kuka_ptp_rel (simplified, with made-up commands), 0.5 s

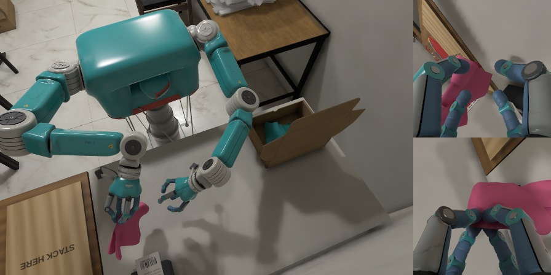R joints 112 46 -93 98 61 -99 -22, 586 -215 242, 63 -53 -57, 15 80 -57, 6, tips 0 -10 121, 10 0 121, 0 9 121, -9 0 121. L joints 80 19 -51 57 108 -67 -41, 549 -85 129, -11 -77 -62, -16 63 -76, 43, tips 0 28 123, 28 0 123, 0 -28 123, -28 0 123. Torso joints 354. Base. Camera 811 -25 944, -46 16 -88, 39 92 -3

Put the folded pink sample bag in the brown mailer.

R: PTP_REL {A1 0.02, A2 -0.14, A3 0.00, A4 -0.12, A5 0.02, A6 -0.04, A7 -0.02}
R: GRIP(0.0)
L: PTP_REL {A1 8.15, A2 -10.82, A3 2.44, A4 -29.72, A5 3.65, A6 -11.67, A7 -23.97}
L: GRIP(43.3)
